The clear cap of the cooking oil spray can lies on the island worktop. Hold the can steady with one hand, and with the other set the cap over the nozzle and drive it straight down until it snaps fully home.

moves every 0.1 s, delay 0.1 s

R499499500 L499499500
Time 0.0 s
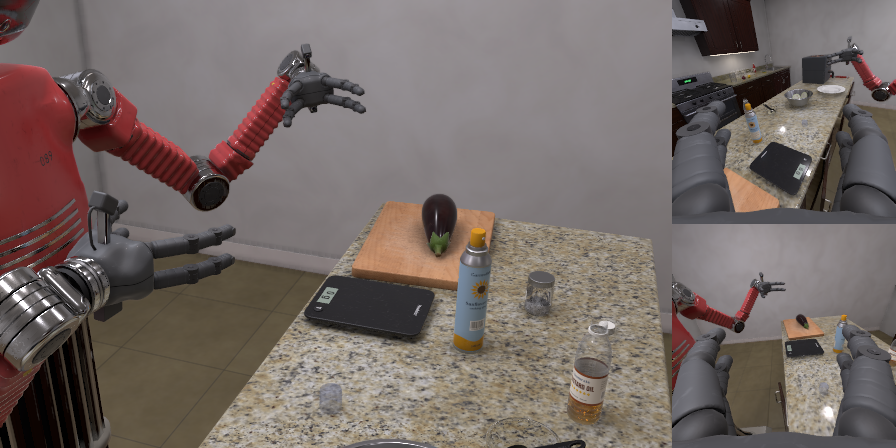C524 R450594447538507592592505462126t518426647i518574647m482574647r482426647e378650417 L494595595524507403403512477126t518574647i518426647m482426647r482574647e426648630

R499501500 L499501500
R499506500e494505492 L499506500e497506504
R500513500e491511487 L500513500e496513506
R500520500e490517487 L500520500e496519506
R500524500e490520490 L500524500e496522503
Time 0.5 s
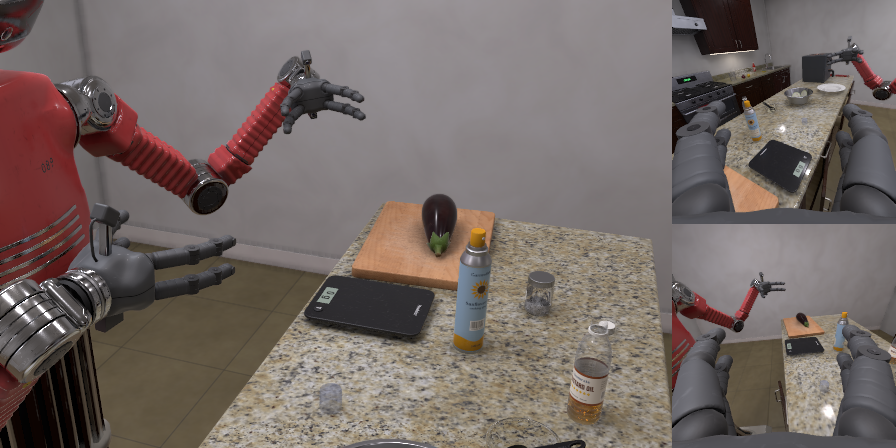C524 R450599447538507592592505462126t518426647i518574647m482574647r482426647e375654413 L495600595524507403403512477126t518574647i518426647m482426647r482574647e425652631

R499526501e490522492 L499526501e495524502
R499524500e493521493 L499523501e497523502
R499521500e496521494 L499521500e499522502
R500519500e497520494 L500520500e500521502
R500521500e497521494 L500521500e500522502
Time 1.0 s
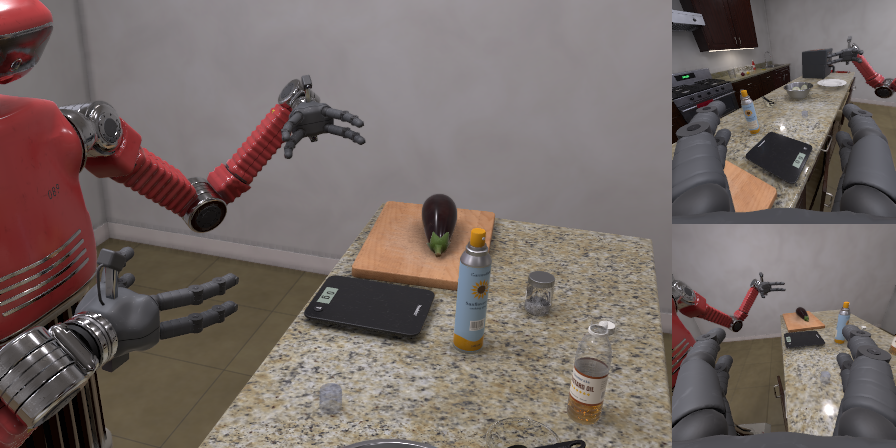C524 R450612447538507592592505462126t518426647i518574647m482574647r482426647e372665409 L495613595524507403403512477126t518574647i518426647m482426647r482574647e423664632

R499521500e496521494 L499521500e500522502
R499520500e497520494 L499519500e500522501
R499519500e497520494 L499519501e500521501
R499519501e497520494 L499519500e500521501
R499520501e496520493 L499521500e500522501
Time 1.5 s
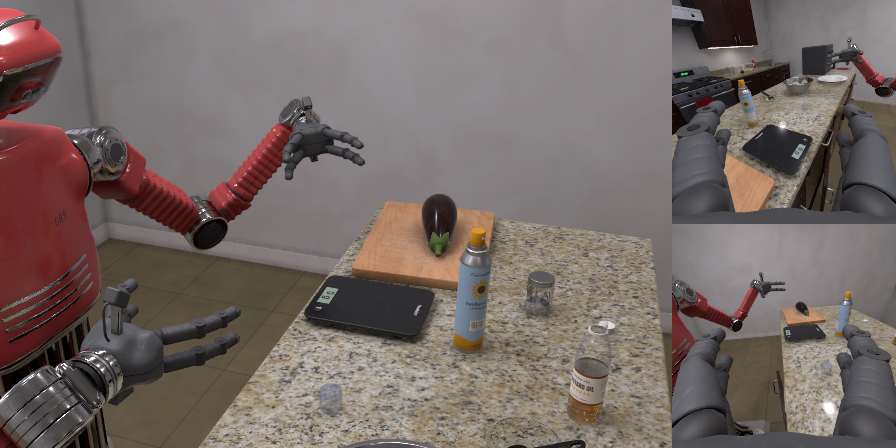C524 R450623447538507592592505462126t518426647i518574647m482574647r482426647e370675406 L495624595524507403403512477126t518574647i518426647m482426647r482574647e423675633

R499518500e497518492 L499518500e501521502
R499511500e499515491 L499511501e503517503
Re499507493 L499504501
hold
hold
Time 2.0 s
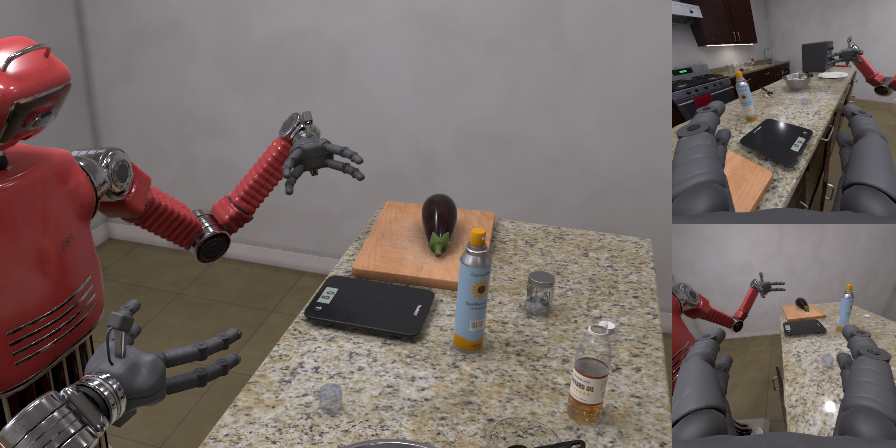C524 R450628447538507592592505462126t518426647i518574647m482574647r482426647e369681403 L495630595524507403403512477126t518574647i518426647m482426647r482574647e424682634

L499500500
hold
Lt500499500i500502500m500502500r500498500
L499499495t500495500i500505500m500505500r500495500
L498500488501499501500t500492500i500508500m500508500r500492500
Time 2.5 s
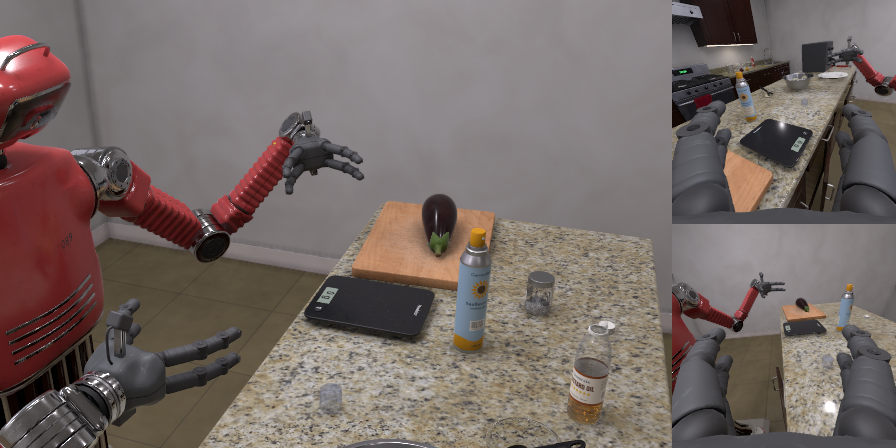C524 R450629447538507592592505462126t518426647i518574647m482574647r482426647e369681403 L494630594524507403403512477125t518571647i518430647m482430647r482570647e424682634

L498501476503497502500t500490500i500510500m500510500r500490500
L498502465505496503500t500490500i500510500m500510500r500490500
L498503454506495504500t500492500i500510500m500510500r500490500
R499499500 L497503448507495505500t500494500i500511500m500511500r500489500
L497504445507495505500t500495500i500511500m500511500r500489500
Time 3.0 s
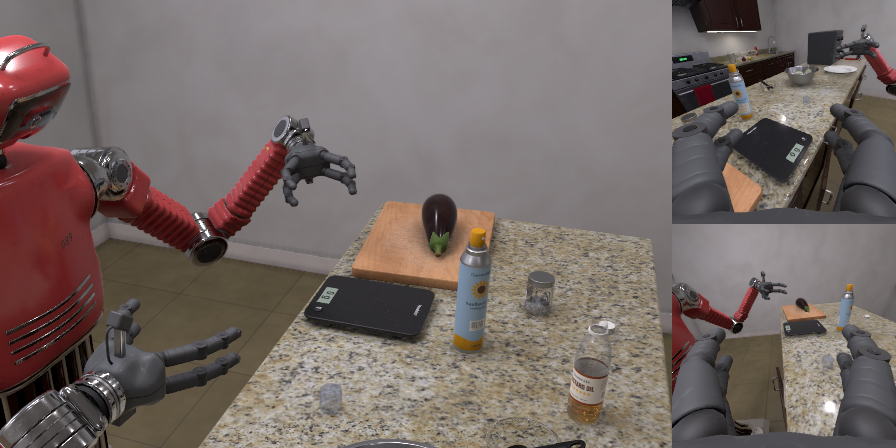C524 R450629447538507592592505462126t518426647i518574647m482574647r482426647e369681403 L494632575530517406405508471098t518558647i518444647m482444647r482556647e423684633

L497504444507494505500t500494500i500511500m500511500r500489500
L497504444507494505500t500493500i500504500m500504500r500496500
L497504444507494505500t500492500i500504500m500504500r500496500e518488499
L498505444507494505500t500492500i500504500m500503500r500497500e525486495
L498505444507494505500t500498500i500510499m500510499r500490499e530485491
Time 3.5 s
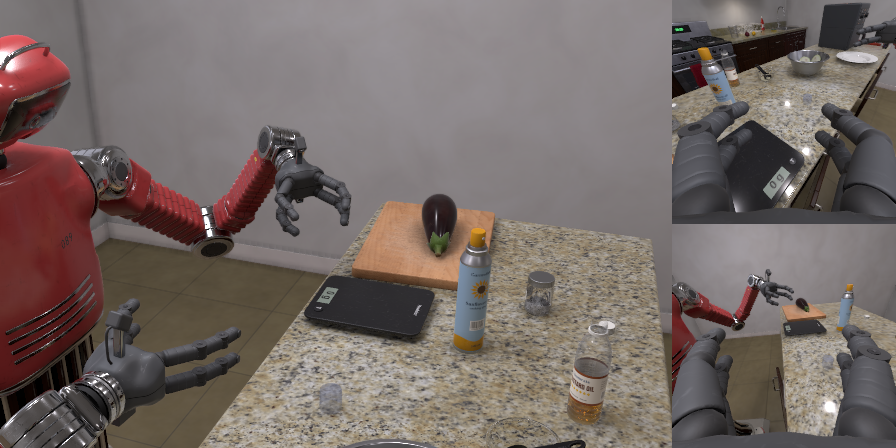C524 R450629447538507592592505462126t518426647i518574647m482574647r482426647e369681403 L493635547537532413407504463077t518547647i518454647m482454647r482546647e431678633

L499506443507494505500t500503500i500501500m500501500r500499500e536485483
L499506445507494505500t500501500i500499500m500500499r500500499e538488473
L499508444507494505500i500499500m500499500r500501500e539492462
L499508445507495505500t500489499i500515498m500515498r500485498e537494454
L499510444507495505500t500499500i500499500m500499501r500501501e534496447
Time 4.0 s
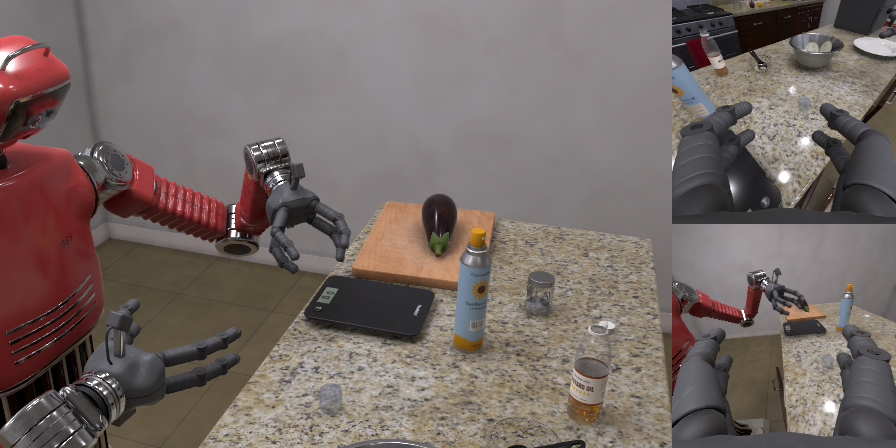C524 R450629447538507592592505462126t518426647i518574647m482574647r482426647e369681403 L493640518541546421411501454070t518545647i518460646m482459646r482540646e450672617

L500511445507494505500t500499500i500498501m500498501r500502501e529496444
L500515445507494505500t500502500i500492501m500492501r500508501e523497443
L501517446507494505500e518497444
L502520453507495504500e511499452
L503522459506495504500e506500458
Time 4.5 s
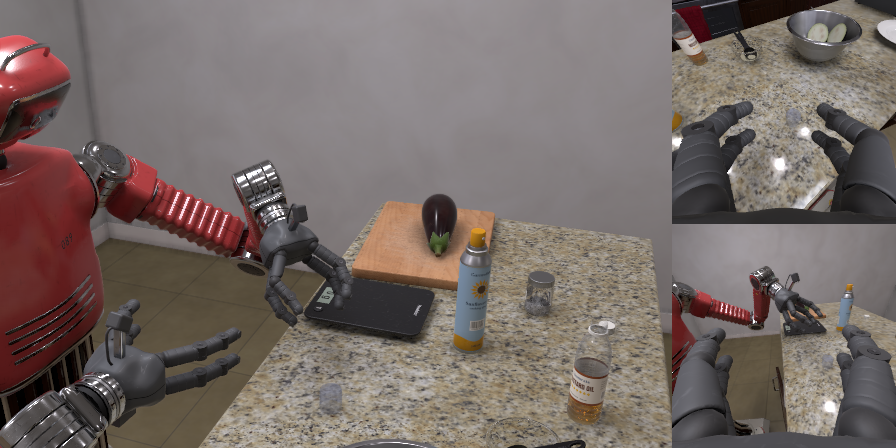C524 R450629447538507592592505462126t518426647i518574647m482574647r482426647e369681403 L493649491544559432416500446071t518544647i518457647m482457647r482543647e461671589

L503523468505496504500e501502469
L503521478504496503500
L503516488
L502510494501499501500
hold
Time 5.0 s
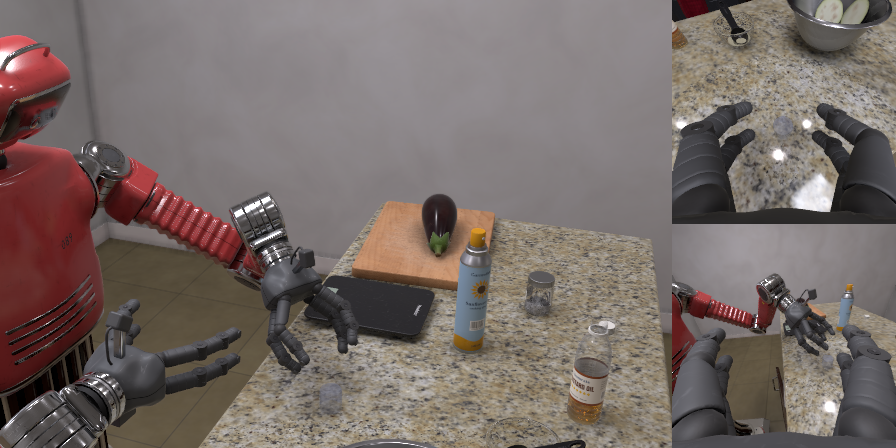C524 R450629447538507592592505462126t518426647i518574647m482574647r482426647e369681403 L496660480544565439419500441071t518544647i518457647m482456647r482544647e461672580

L499500500501500500500
L499499501
hold
hold
hold
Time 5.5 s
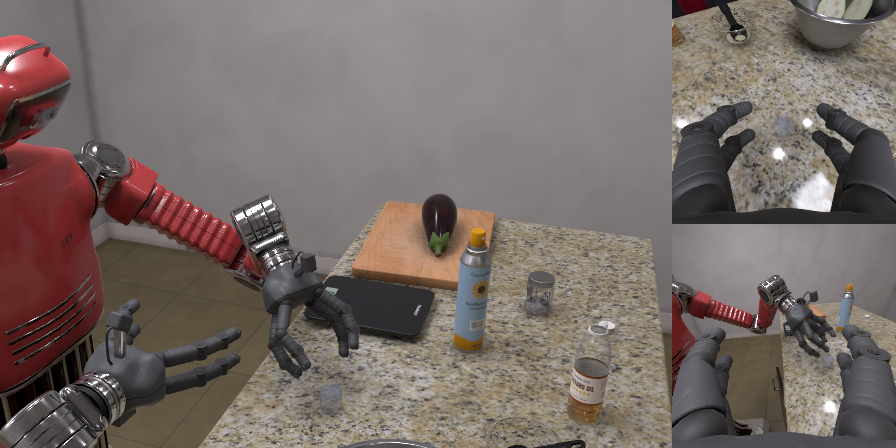C524 R450629447538507592592505462126t518426647i518574647m482574647r482426647e369681403 L496660480545566439419500441071t518544647i518457647m482456647r482544647e461672579

L499497500
L498497501
hold
L499498501
hold
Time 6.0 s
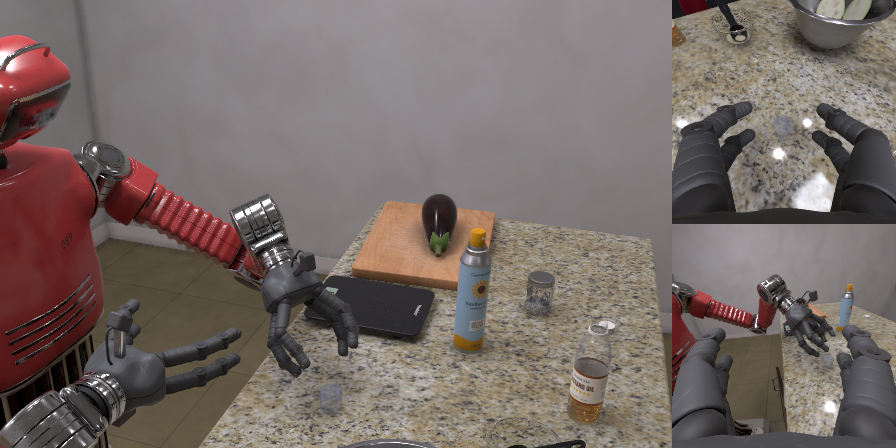C524 R450629447538507592592505462126t518426647i518574647m482574647r482426647e369681403 L495659480545566439419500441071t518544647i518457647m482456647r482544647e461672580

hold
L502503497t500497500i500503500m500503500r500497500
L504509493t500495500i500505500m500505500r500495500
L506518490t500495500
L508522489t500495500i500505500m500505500r500495500
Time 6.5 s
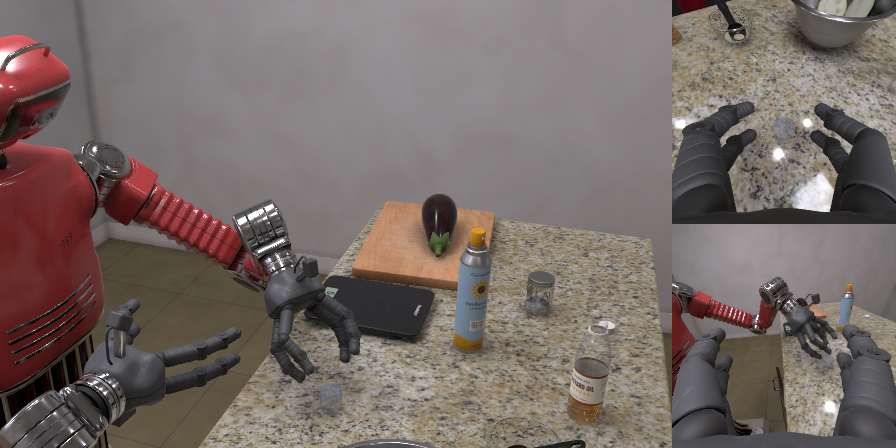C524 R450629447538507592592505462126t518426647i518574647m482574647r482426647e369681403 L497663478545566439419500441064t518540647i518460647m482460647r482540647e460673579

L506522492t500495500i500505500m500505500r500495500
L504518494t500495500i500505500m500505500r500495500
L501512498t500495500i500505500m500505500r500495500e493509500
L500507499t500495500i500505500m500505500r500495500
L499502500t500495500i500505500m500505500r500495500
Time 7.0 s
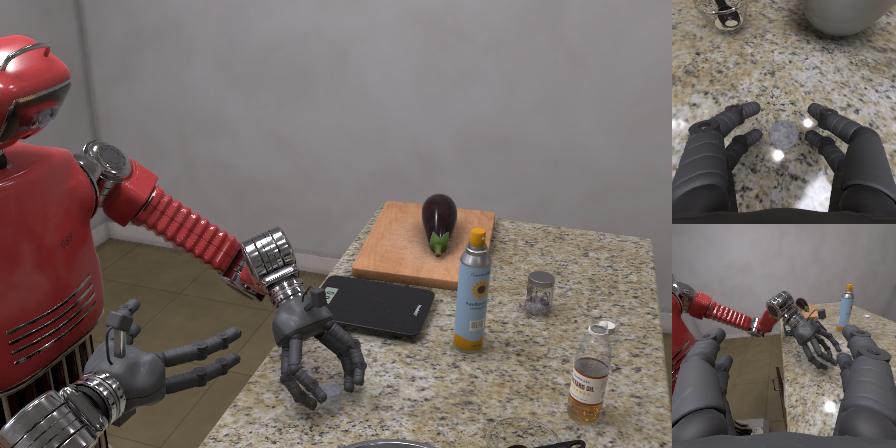C524 R450629447538507592592505462126t518426647i518574647m482574647r482426647e369681403 L499672475545566439419500441048t518532647i518468647m482467647r482532647e457677579

Lt500495500i500505500m500505500r500495500
Lt500495500i500506500m500506500r500494500
Lt500495500i500506500m500506500r500494500
Lt500495500i500506500m500506500r500494500
Lt500495500i500506500m500506500r500494500
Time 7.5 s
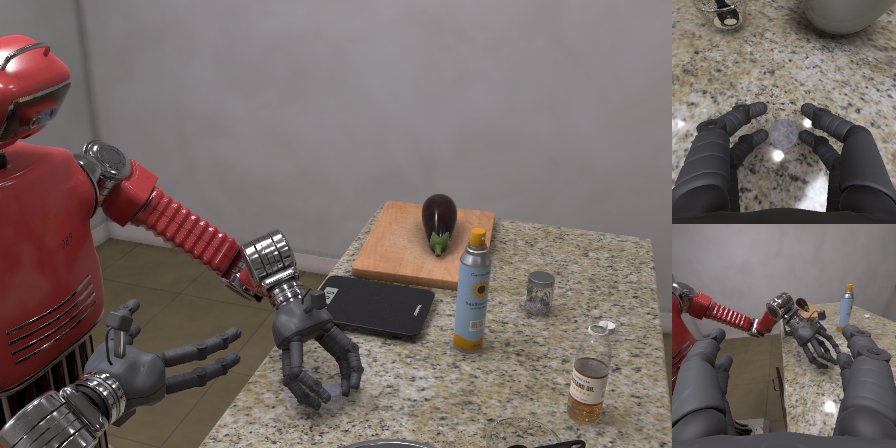C524 R450629447538507592592505462126t518426647i518574647m482574647r482426647e369681403 L499673475545566439419500441034t518525647i518475647m482475647r482525647e457677579

Lt500495500i500506500m500506500r500494500
Lt500495500i500506500m500501500r500499500
Lt500495500i500506500
Lt500495500i500506500
Lt500495500i500506500m500501499r500499499
